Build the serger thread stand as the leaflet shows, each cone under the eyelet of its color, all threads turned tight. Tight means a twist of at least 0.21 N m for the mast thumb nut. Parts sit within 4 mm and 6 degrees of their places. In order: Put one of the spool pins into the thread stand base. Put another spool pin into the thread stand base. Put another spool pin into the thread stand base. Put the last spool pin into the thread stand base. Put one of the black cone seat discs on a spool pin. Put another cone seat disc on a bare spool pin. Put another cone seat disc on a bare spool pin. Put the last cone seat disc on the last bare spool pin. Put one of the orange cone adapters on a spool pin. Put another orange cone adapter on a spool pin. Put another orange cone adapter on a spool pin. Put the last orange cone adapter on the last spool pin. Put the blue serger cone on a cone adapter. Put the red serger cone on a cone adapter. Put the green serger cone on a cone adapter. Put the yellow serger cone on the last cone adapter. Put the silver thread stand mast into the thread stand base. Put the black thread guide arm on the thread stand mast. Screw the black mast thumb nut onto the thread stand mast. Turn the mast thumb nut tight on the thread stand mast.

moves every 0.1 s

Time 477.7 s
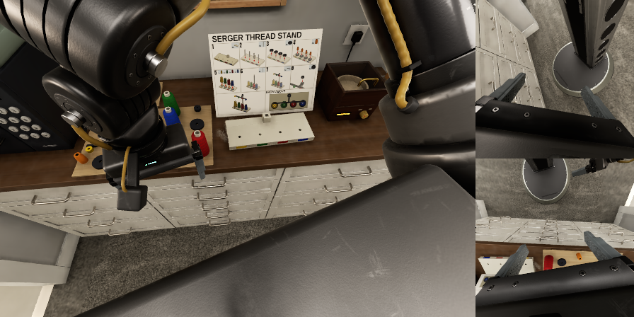C557 R471587292500600500407500462110e522492325 L452680232564575516461550423110e397617165 E478557

B500500582
B500500582
B500500584
B500500585
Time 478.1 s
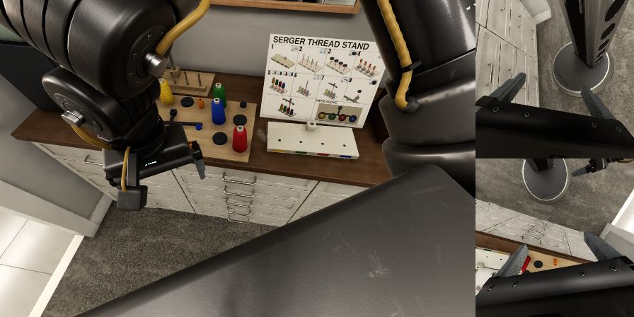C557 R471588292500600500407500462110e519492325 L452680232564575516461550423110e399617162 E478557

B500500585
B500500585
B500500584
B500500582
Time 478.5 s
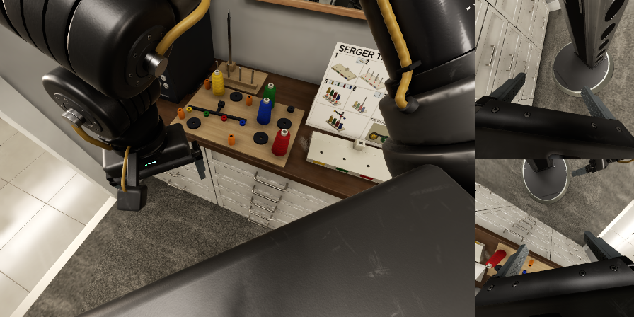C557 R471588292500600500407500462110e522492325 L452680232564575516461550423110e397617165 E478557

R500500500 B500500581
B500500580
B500500576
B500500575
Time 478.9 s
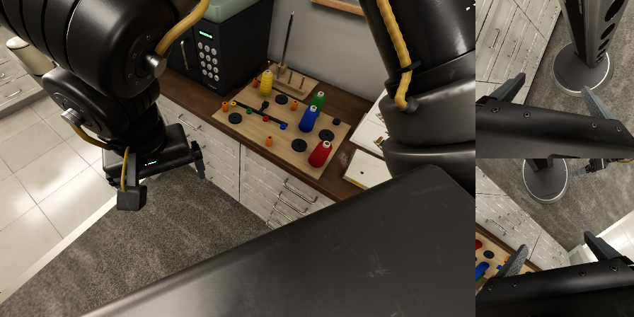C557 R471588292500600500407500462110e522492325 L452680232564575516461550423110e397617165 E478557

B500500572
B500500567
B500500564
B500500561
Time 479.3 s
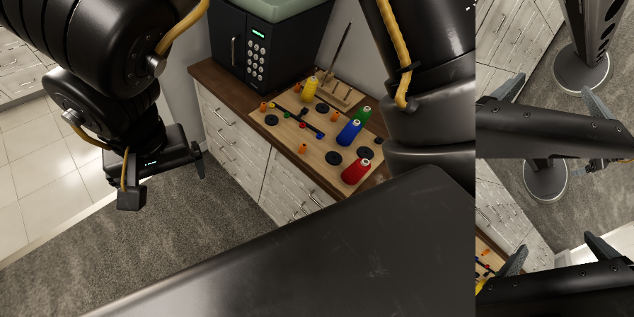C557 R471588292500600500407500462110e519492325 L452680232564575516461550423110e399617162 E478557

B500500555
B500500551
B500500546
B500500541
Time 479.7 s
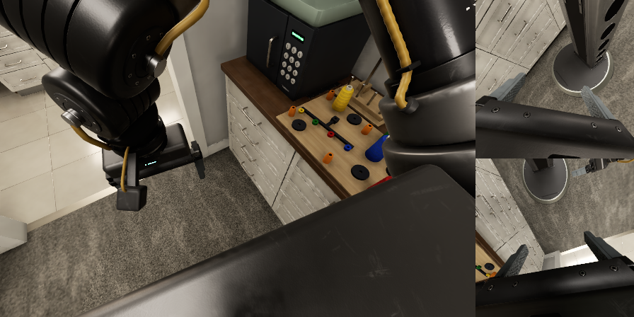C557 R471588292500600500407500462110e520492325 L452680232564575516461550423110e398617164 E478557

B500500536
R501499501 B500500531
B500500525
R501500500 B500500519
